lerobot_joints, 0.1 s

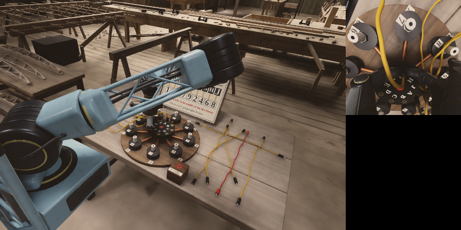R joints 48 69 66 120 97 -58 -146, 620 29 941, 3 3 -100, 85 53 4, 11, tips 0 -19 156, 30 114 165, 0 16 159, -30 113 166. Torso joints 644. Base. Camera -123 -454 1621, 75 35 -56, 46 -88 6
{"j1.pos": 47.9, "j2.pos": 69.2, "j3.pos": 66.1, "j4.pos": 119.8, "j5.pos": 97.2, "j6.pos": -57.5, "j7.pos": -146.1, "grip.pos": 7, "thumb_x.pos": 0.0, "thumb_y.pos": -18.5, "thumb_z.pos": 156.2, "index_x.pos": 30.3, "index_y.pos": 114.5, "index_z.pos": 165.1, "middle_x.pos": 0.0, "middle_y.pos": 15.7, "middle_z.pos": 158.7, "ring_x.pos": -30.3, "ring_y.pos": 113.3, "ring_z.pos": 166.2, "t1.pos": 644.0, "forward.pos": 0.0, "left.pos": 0.0, "turn_left.pos": 0.0}

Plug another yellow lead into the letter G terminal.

{"j1.pos": 47.9, "j2.pos": 69.5, "j3.pos": 65.8, "j4.pos": 119.5, "j5.pos": 97.4, "j6.pos": -57.5, "j7.pos": -146.1, "grip.pos": 13, "thumb_x.pos": 0.0, "thumb_y.pos": -22.4, "thumb_z.pos": 158.6, "index_x.pos": 30.3, "index_y.pos": 124.5, "index_z.pos": 157.1, "middle_x.pos": 0.0, "middle_y.pos": 20.2, "middle_z.pos": 160.2, "ring_x.pos": -30.3, "ring_y.pos": 124.3, "ring_z.pos": 157.3, "t1.pos": 643.9, "forward.pos": 0.1, "left.pos": 0.0, "turn_left.pos": 0.0}
